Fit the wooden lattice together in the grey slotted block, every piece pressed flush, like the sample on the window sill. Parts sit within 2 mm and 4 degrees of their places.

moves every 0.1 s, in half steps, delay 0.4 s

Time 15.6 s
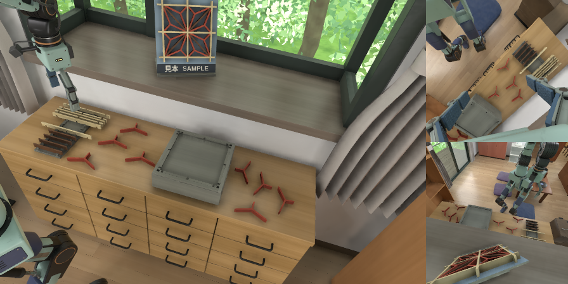C544 R401643438500600501434499575138e389535359

hold
B501499504
B505497514
B510494528
B516492541
B520489553
B523488561
B525487568
B527486572
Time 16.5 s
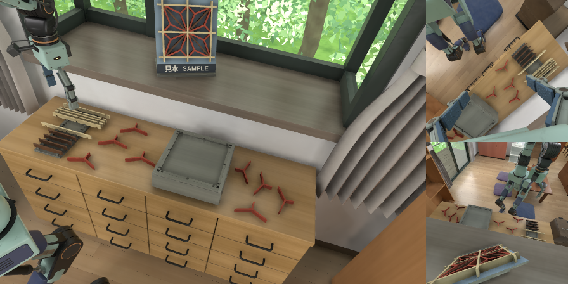C544 R397642441500600501428499570138e392535360

B527486574
B527486573
B525487568
B522488560
B518490551
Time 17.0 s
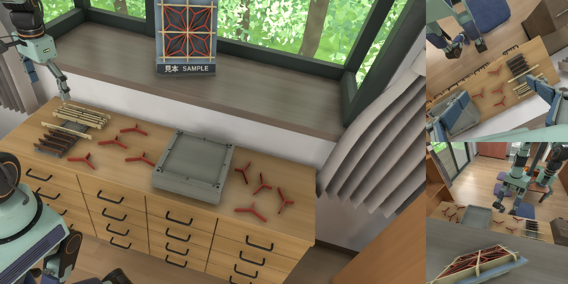C544 R384643447500600501413499549138e399535368

B515492540
B510494527
B504497513
hold
hold
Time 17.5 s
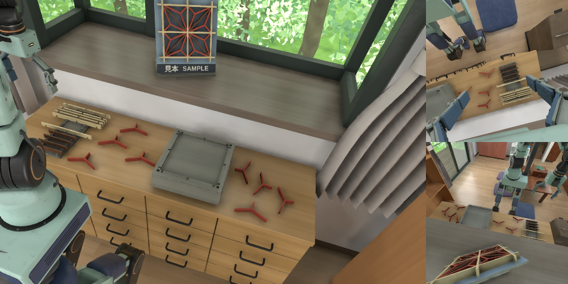C544 R371643449500600501404499529138e403535376

hold
hold
R509514511500488500460
R518530527500476500460
R530546546500462500460
R539560558500450500460
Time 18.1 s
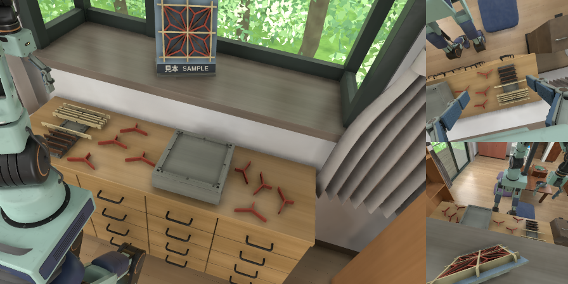C544 R370643449499600501404499527138e403535376

R543566562500446500460
R544568564500444500460
R544570566500440500460
R544570566502442499460
R546570565503442501461
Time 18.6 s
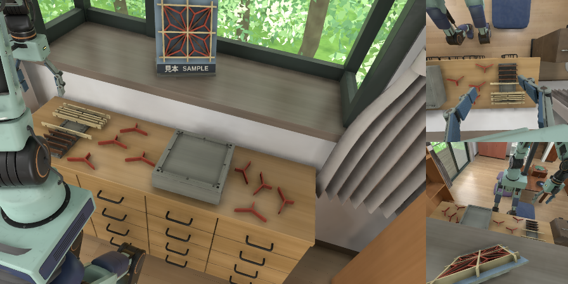C544 R377654460500600500400500495093e404540391

R544568566503442501500
R547568567502442499500
R545570568502440499500
R544574566503442501500
R543576562503446501500
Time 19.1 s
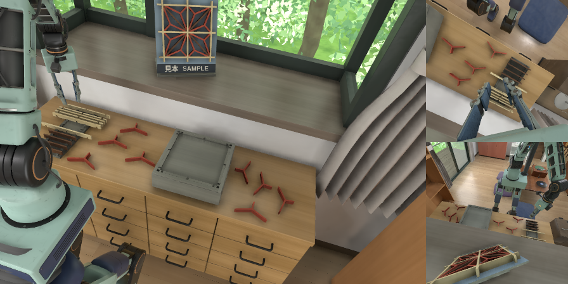C544 R388672476500600499415499447028e409550408

R536578552502454499500
R527582541502464499500
R515582526502478499500
R509576516502488499500
R503558507503494501500
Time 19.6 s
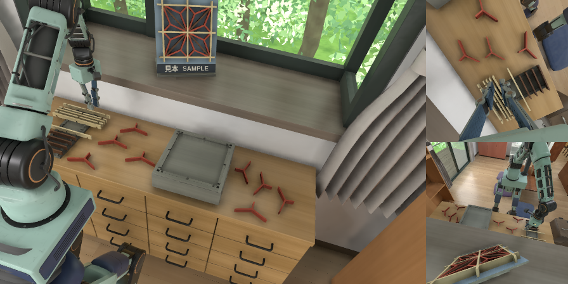C544 R399691494500600499455499411018e419568426

R501536502
R500516500502500499500
hold
hold
hold
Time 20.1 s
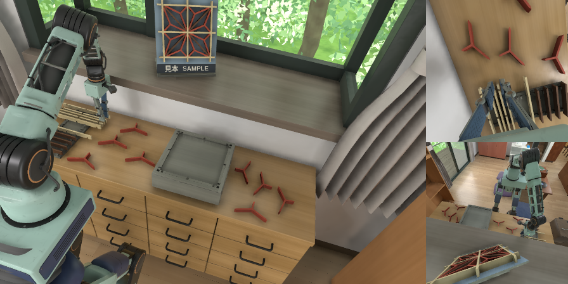C544 R404713501499600499474499404018e422586436

R506516500
R511532500500502500500
R506536500
R496528502
R484516504
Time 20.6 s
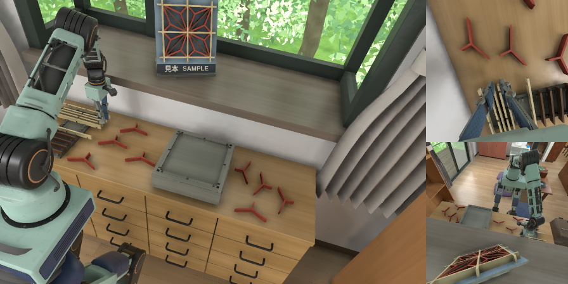C544 R404714501500600500474500404018e422587437

R479506506
R475500508
R473500509
R473500509
R475500508
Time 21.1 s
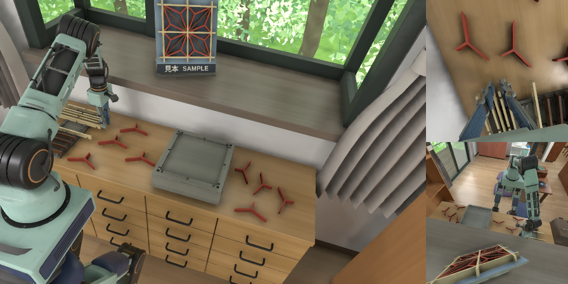C544 R403722501500600500473500404018e420592439

R478500505
R483500505
hold
R500500500
hold
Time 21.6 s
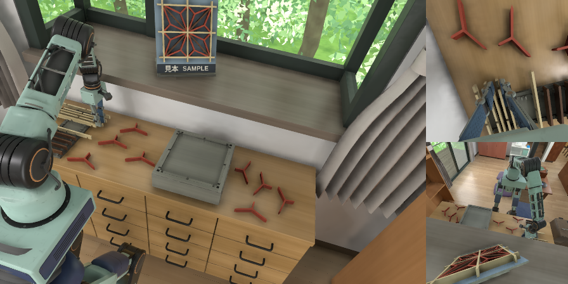C544 R396722503500600500473500404018e416594440

hold
hold
R500500500500500500482
hold
hold
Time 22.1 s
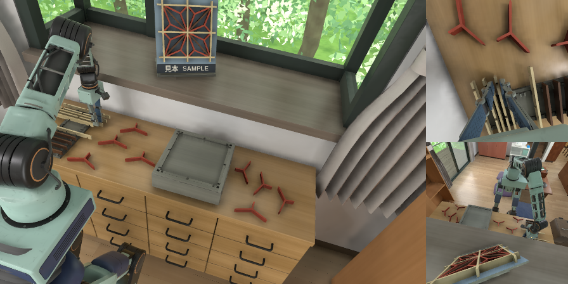C544 R395722504500600500473500404018e415594440

hold
hold
hold
hold
hold
R512500497
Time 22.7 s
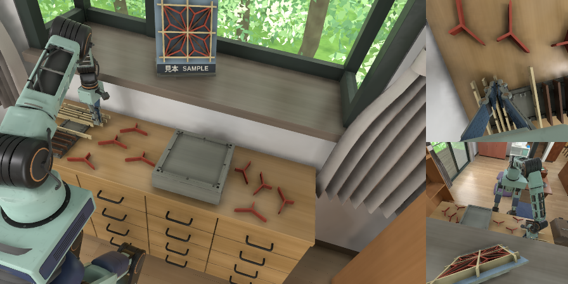C544 R395722504500600500473500404005e415594440

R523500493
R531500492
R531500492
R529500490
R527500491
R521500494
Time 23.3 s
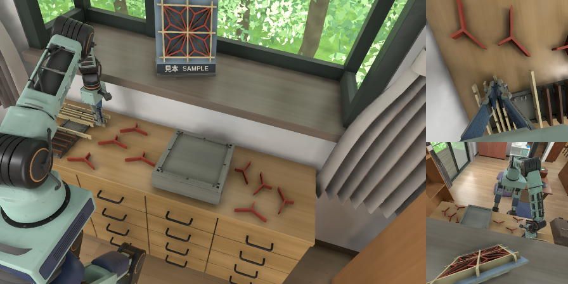C544 R399722503500600500473500404005e418593439

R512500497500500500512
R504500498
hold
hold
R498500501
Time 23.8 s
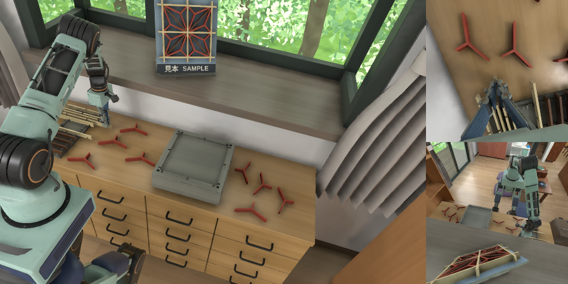C544 R405722501500600500473500404009e422591438

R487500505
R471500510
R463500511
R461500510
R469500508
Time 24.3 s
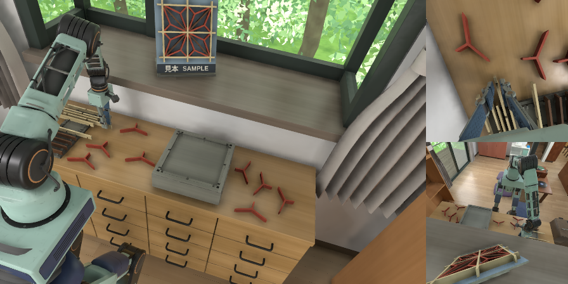C544 R404722501500600500473500404018e421591438

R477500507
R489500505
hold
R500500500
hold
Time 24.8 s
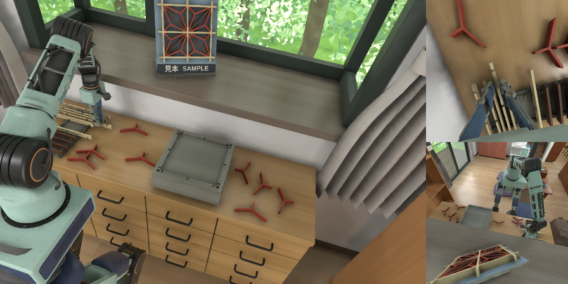C544 R395722503500600500473500404018e416594440

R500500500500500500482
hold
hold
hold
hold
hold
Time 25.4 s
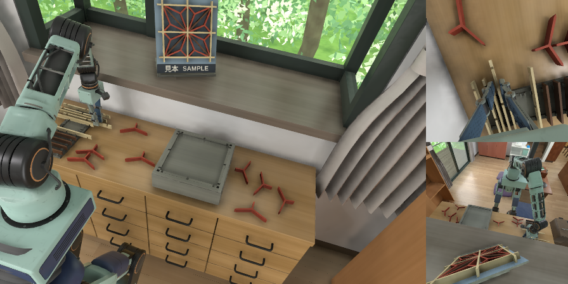C544 R395722504500600500473500404007e415594440

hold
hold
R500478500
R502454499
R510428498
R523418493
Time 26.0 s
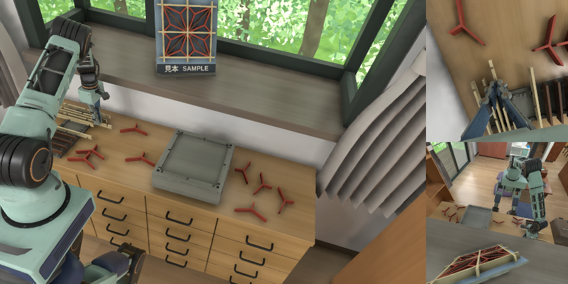C544 R395722504500600500473500404005e415594440

R550422486
R575442478
R594464472
R601482472
R605492470
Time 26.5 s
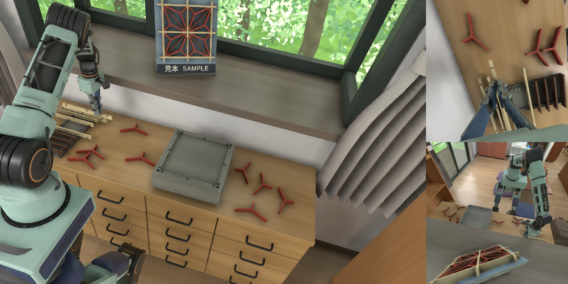C544 R401704502500600501473501404005e420580434

R603492471
R605490472
R603490473500498500500
R603492473
R603492471
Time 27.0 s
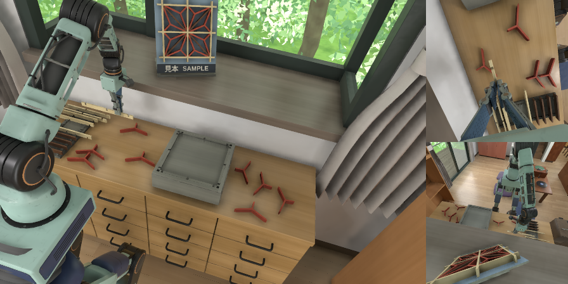C544 R428698495500600500473500404005e435573426

R603490471
R603490471
R603490473
R603492473
R603492471
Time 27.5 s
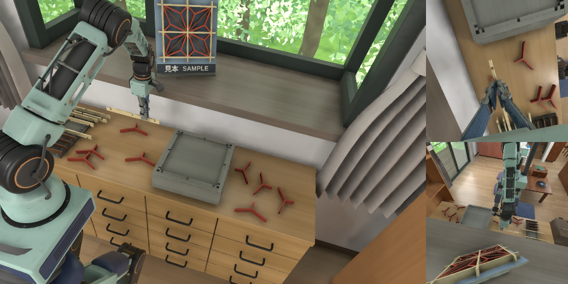C544 R457695488500600501474500404005e449571418

R603492471e551520471
R603490473500500500500e549522471
R605490472
R603490473
R603492471500500500500
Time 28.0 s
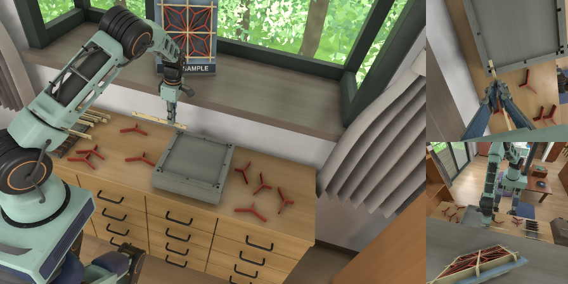C544 R486693481500600500474500403005e462574410

R601490472500498500500
R599494472
R586516478
R562538483
R534542493
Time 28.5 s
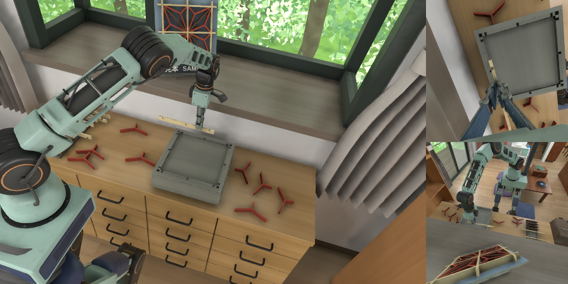C544 R514690473499600500474500403005e473583405

R512534497
R500518500
R498506501
hold
hold
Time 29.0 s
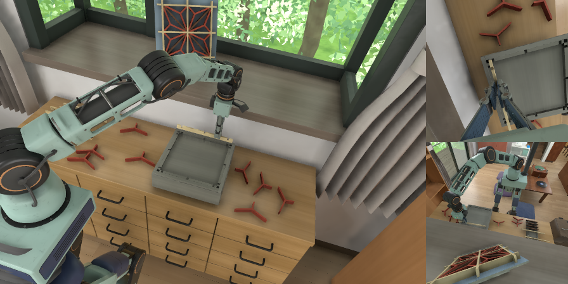C544 R529697470499600500475500403005e479595405

hold
R499502498
R498504494503502501500
R495506493
R496508495
R500510500
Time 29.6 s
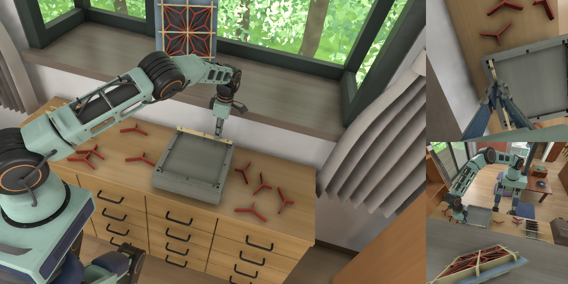C544 R529698470500600500475500403005e479595405

R500512500501500502500
R500512500
R501512502501500502500
R501512502
R500510500
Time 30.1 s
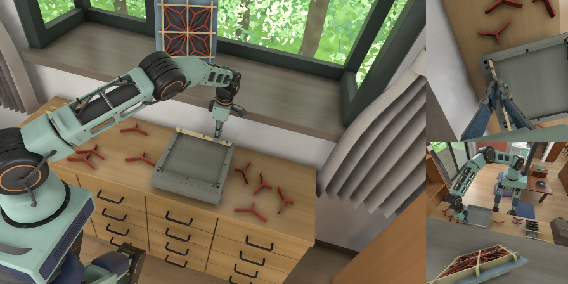C544 R528701469499600501474501403005e480595404

R502508499
R504506498
R504506498
R500506500501500497500
R500508500500500496500
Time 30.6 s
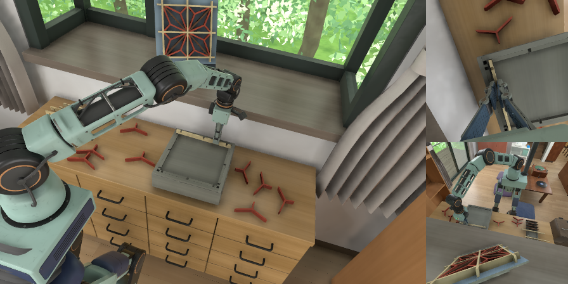C544 R528704469498600502474501403005e481597404

R498508501498500496500
hold
R500506500500500500500
R500504500
hold
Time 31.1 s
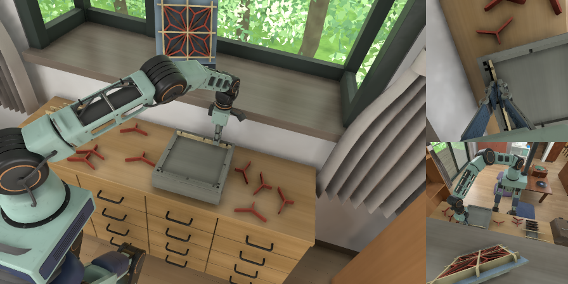C544 R528705469501600501474501404005e480596405

R500500500500500500500
hold
hold
hold
R500502500500500500512
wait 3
